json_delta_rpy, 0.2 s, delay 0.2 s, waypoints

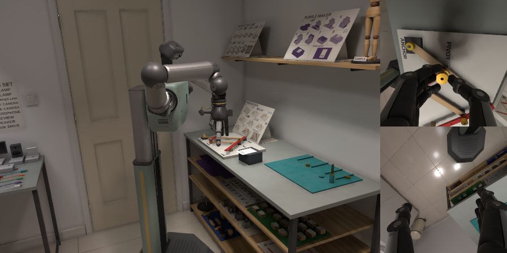R 379 -346 374, 0 -1 -100, 0 100 -1, 126, tips 0 -75 145, 23 74 147, 0 74 147, -23 74 147. L 220 699 107, 0 0 -100, 86 52 0, 20, tips 0 17 144, 23 -12 145, 0 -21 147, -23 -12 144. Base. Camera 541 -1654 800, -21 94 -27, 98 21 -5

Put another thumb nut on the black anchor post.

{"right": {"position": {"x": -1.3, "y": 0.3, "z": 0.5}, "rotation": {"roll": 0.4, "pitch": 0.0, "yaw": -0.1}}, "left": {"position": {"x": -12.1, "y": 0.3, "z": 1.8}, "rotation": {"roll": -0.1, "pitch": 0.1, "yaw": 6.0}, "grip": 0.04, "thumb": {"thumb_x": 0.0, "thumb_y": -6.3, "thumb_z": -2.2}, "index": {"index_x": 0.0, "index_y": -0.5, "index_z": 0.1}, "middle": {"middle_x": 0.0, "middle_y": 12.4, "middle_z": -4.0}, "ring": {"ring_x": 0.0, "ring_y": -0.5, "ring_z": 0.1}}, "base": {"forward": 0.2, "left": -0.2, "turn_left": 0.0}}
